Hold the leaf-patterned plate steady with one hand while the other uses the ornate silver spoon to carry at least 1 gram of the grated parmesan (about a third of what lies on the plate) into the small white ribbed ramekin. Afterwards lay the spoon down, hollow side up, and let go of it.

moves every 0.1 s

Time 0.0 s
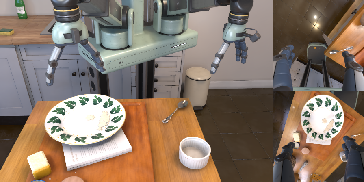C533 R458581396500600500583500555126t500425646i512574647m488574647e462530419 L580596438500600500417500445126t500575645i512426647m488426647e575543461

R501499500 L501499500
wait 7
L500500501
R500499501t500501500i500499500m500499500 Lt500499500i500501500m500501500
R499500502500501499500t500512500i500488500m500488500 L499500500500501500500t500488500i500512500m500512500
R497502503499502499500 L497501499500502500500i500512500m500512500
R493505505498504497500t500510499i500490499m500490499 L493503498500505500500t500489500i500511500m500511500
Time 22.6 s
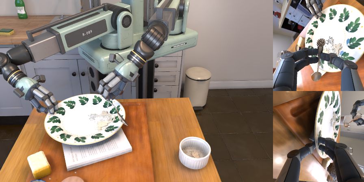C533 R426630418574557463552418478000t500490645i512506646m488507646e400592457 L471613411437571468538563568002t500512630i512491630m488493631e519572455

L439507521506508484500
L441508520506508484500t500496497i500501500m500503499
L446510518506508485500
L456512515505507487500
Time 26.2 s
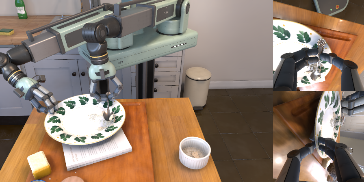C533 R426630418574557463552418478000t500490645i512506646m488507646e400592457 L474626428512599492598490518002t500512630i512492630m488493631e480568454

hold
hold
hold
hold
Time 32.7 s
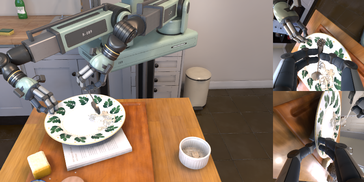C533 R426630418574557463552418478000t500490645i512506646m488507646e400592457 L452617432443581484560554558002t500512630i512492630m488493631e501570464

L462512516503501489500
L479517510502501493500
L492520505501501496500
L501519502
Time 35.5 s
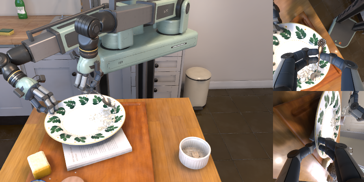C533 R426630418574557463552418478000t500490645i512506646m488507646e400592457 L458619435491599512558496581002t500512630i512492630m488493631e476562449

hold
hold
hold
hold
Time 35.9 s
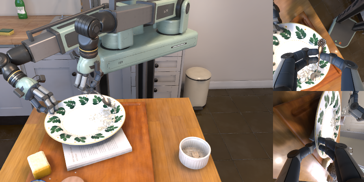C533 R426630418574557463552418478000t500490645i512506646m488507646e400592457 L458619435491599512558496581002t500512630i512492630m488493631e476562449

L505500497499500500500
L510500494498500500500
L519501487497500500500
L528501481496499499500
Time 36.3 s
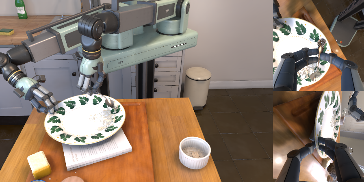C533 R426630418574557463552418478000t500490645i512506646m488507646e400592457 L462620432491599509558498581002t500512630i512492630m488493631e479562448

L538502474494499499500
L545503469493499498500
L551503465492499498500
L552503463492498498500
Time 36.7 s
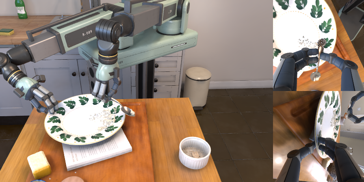C533 R426630418574557463552418478000t500490645i512506646m488507646e400592457 L477621420493600501557503582002t500512630i512492630m488493631e490563443

L553503463492498498500t500496497i500500501m500504498
L552504463492498498500
L552504463491498498500
L552504464491499498500i500501500
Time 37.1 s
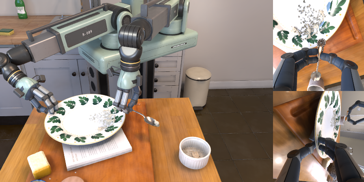C533 R426630418574557463552418478000t500490645i512506646m488507646e400592457 L496623406495599491555510583002t500512630i512492631m488493631e504564436

L553503464491499498500
L553503464492499498500
L550503466492498498500
L545502469493498500500
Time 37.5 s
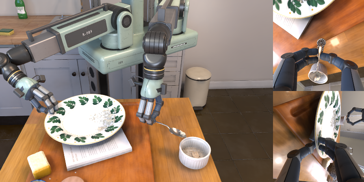C533 R426630418574557463552418478000t500490645i512506646m488507646e400592457 L513624393497598481554517582002t500512630i512492631m488493631e518566430

L534498477495498507500
L523492485497497515500
L513488492498497521500
L508486496499497523500
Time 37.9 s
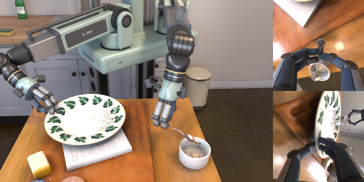C533 R426630418574557463552418478000t500490645i512506646m488507646e400592457 L520622388481596478547529583002t500512630i512492631m488493631e533566426

L506487497500498523500
L506488498500498523500
L508490500498499523500
L510492502496500524500
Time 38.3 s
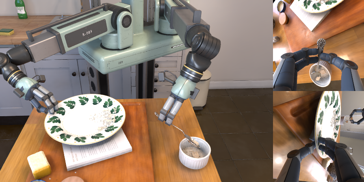C533 R426630418574557463552418478000t500490645i512506646m488507646e400592457 L522618387455586476536541584002t500512630i512492631m488493631e547567426

L512493504494501523500
L512494504493501523500
L513495505492501523500
L513496505492501523500
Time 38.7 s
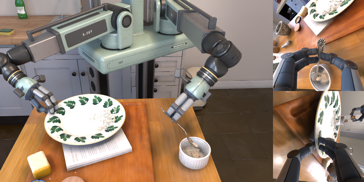C533 R426630418574557463552418478000t500490645i512506646m488507646e400592457 L525616388433568471523556579002t500512630i512492631m488493631e562574430

L513497505492501522500
L513498505492501522500
L514499506491500522500
L515500506491500522500
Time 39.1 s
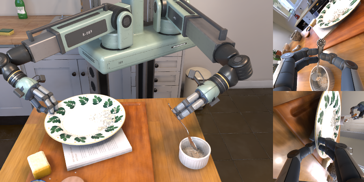C533 R426630418574557463552418478000t500490645i512506646m488507646e400592457 L529615390417545466506568573002t500512630i512492631m488493631e574584434

L515501506491500521500
L514501506491500520500
L511500505492500517500
L508500504494500513500
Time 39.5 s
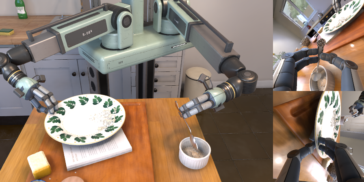C533 R426630418574557463552418478000t500490645i512506646m488507646e400592457 L533615391410521462490575566002t500512630i512492631m488493631e582597438

L505500502
hold
L502499501500500501500
L501499501
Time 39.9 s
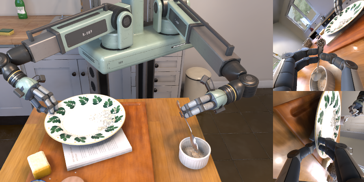C533 R426630418574557463552418478000t500490645i512506646m488507646e400592457 L534615392409516462486575565002t500512630i512492631m488493631e583601439

hold
hold
L501496500500500498500
L501491501501500495500
L500482502502499489500
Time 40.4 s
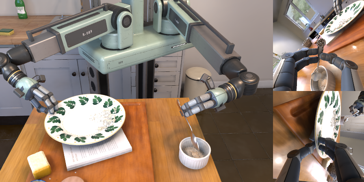C533 R426630418574557463552418478000t500490645i512506646m488507646e400592457 L534613392410520462489575565002t500512630i512492631m488493631e583599439

L499477506503499484500
L497478514504499481500
L496485522505499479500
L495495527505499479500
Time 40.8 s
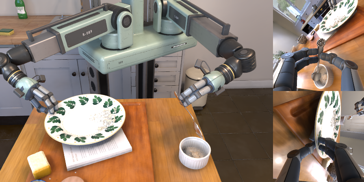C533 R426630418574557463552418478000t500490645i512506646m488507646e400592457 L533607397417542462505572569002t500512630i512492631m488494631e579583443

L495503529505499478500
L496509529505499478500
L495511528505500478500
L495512528505500479500
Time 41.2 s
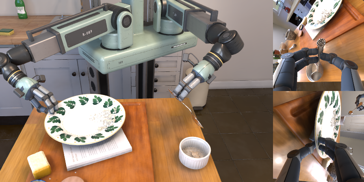C533 R426630418574557463552418478000t500490645i512506646m488507646e400592457 L532611407432564465523564573002t500512630i512492631m488494631e570574452

L495512528506500479500t500497498i500502499
L495512528506500479500
L495512528506501478500
L495512527506501478500
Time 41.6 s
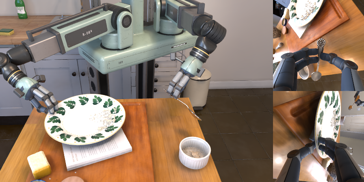C533 R426630418574557463552418478000t500490645i512506646m488507646e400592457 L530616417451582470539551577002t500512630i512492630m488494631e559569460

L495512527507501478500
L495514527507501479500
Ri500484492m500480489 L495515526507501479500
L495517525507501479500
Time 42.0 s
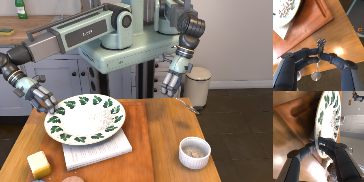C533 R426630418574557463552418478000t500490645i512506646m488507646e400592457 L529622427474594477551533579002t500512630i512492630m488494631e547567465

L495519523508501479500
L496522519508502479500
L496525515508502480500
L497528509507501481500
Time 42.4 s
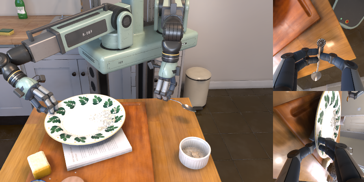C533 R426630418574557463552418478000t500490645i512506646m488507646e400592457 L528630433499599487558512580002t500512630i512492630m488494631e534571467

L498529504506501483500
L500527501504501489500
L501523500503500494500
L501517500
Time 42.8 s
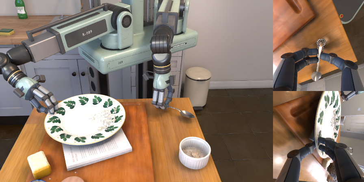C533 R426630418574557463552418478000t500490645i512506646m488507646e400592457 L527640434512599491559500581002t500512630i512492630m488494631e526578464

L501512500500500500500
L501506500
L501502501
L501500501
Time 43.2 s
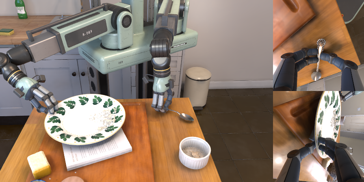C533 R426630418574557463552418478000t500490645i512506646m488507646e400592457 L527642434511599491559500580002t500512630i512492630m488494631e526581464

hold
hold
Rt500521488i500488494m500485492 Lt500498499i500501499m500503498
Rt500508497i500496499m500495498 Lt500499500i500501500m500501500
Rt500499500i500501500m500501500 Lt500501500i500499500m500499500
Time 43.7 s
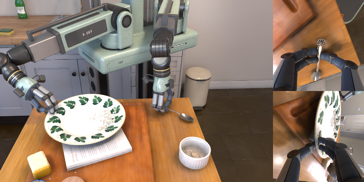C533 R426630418574557463552418478000t500489645i512507646m488507646e400592457 L527642434511599491559500580002t500512630i512492630m488494631e526581464

Rt500497500i500503500m500503500 Lt500503500i500496500m500496500
Rt500496499i500505500m500505500 Lt500506500i500494500m500494500
Rt500488499i500515500m500514500 Lt500514499i500487500m500486500
Rt500487499i500512500m500512500 Lt500514499
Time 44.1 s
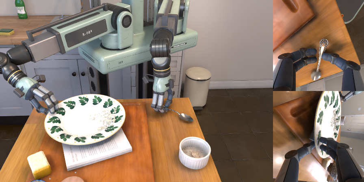C533 R426630418574557464553418478013t500483645i512513646m488513646e400592457 L527642434511599491559500580015t500519630i512486630m488487631e526581464

Rt500493500 Lt500511499
Rt500500501 Lt500506500
hold
Lt500498500
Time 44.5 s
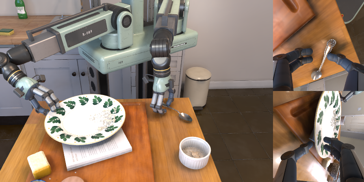C533 R426630418574557464553418478027t500477645i512521646m488521646e400592457 L527642434511599491559500580034t500530630i512478630m488479631e526581464

Lt500495500
Lt500495500
Lt500496500
Lt500498500
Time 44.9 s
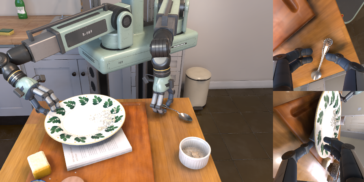C533 R426630418574557464553418478027t500478646i512521646m488521646e400592457 L527642434511599491559500580029t500525630i512478630m488479631e526581464

hold
Lt500498500
hold
hold
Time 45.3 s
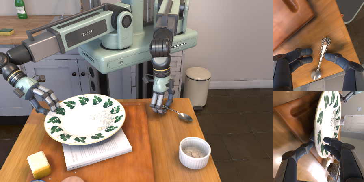C533 R426630418574557464553418478027t500478646i512521646m488521646e400592457 L527642434511599491559500580027t500523630i512478630m488479631e526581464

hold
R497498502 L501495500
R492497503 L501489500
R483495506 L501478500
R476493508 L501468500
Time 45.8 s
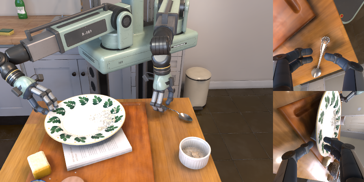C533 R423629419574557464553418478027t500478646i512521646m488521646e398591457 L527639434511599491559500580027t500523630i512478630m488479631e526579464

R470487510 L501458500
R469481511 L501453501
R471476510 L501454501
R476474509 L501458501
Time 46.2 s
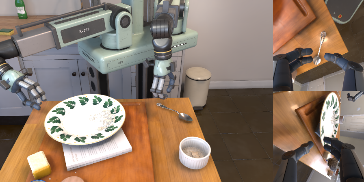C533 R413624423574557464553418478027t500478646i512521646m488521646e388587460 L527624434511599491560501580027t500523630i512478630m488479631e526566464

R483478506 L501468500
R489484504 L501479500
R495491502 L501489500
hold
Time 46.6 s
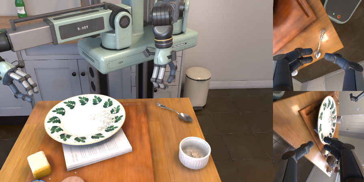C533 R407618425573557464553418478027t500478646i512521646m488521646e383582461 L527615434511599491559500580027t500523630i512478630m488479631e526559464

hold
hold
hold
hold
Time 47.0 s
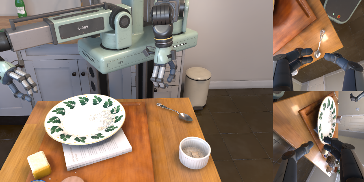C533 R407618425574557464553418478027t500478646i512521646m488521646e383582461 L527615434511599491559500580027t500523630i512478630m488479631e525559464

hold
hold
hold
hold
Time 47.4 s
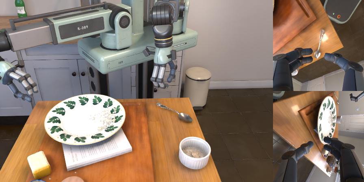C533 R407618425574557464553418478027t500478646i512521646m488521646e383582461 L527615434511599491559500580027t500523630i512478630m488479631e525559464

done
